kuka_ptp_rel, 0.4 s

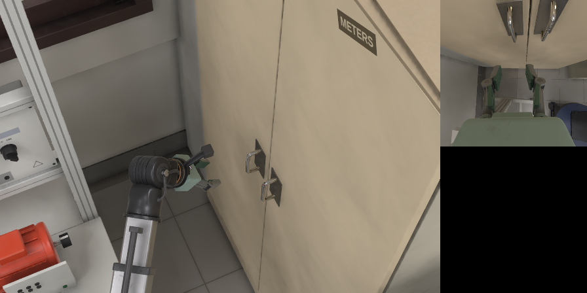R joints 33 112 86 83 -28 -81 -128, 568 -469 991, 14 -65 -75, -99 -6 -13, 48. Torso joints 434. Base. Camera -245 -160 2559, 48 -20 -86, -41 -91 -1

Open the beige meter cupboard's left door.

PTP_REL {A1 3.78, A2 -1.63, A3 2.5, A4 2.5, A5 3.85, A6 8.44, A7 -14.16}
GRIP(46.5)
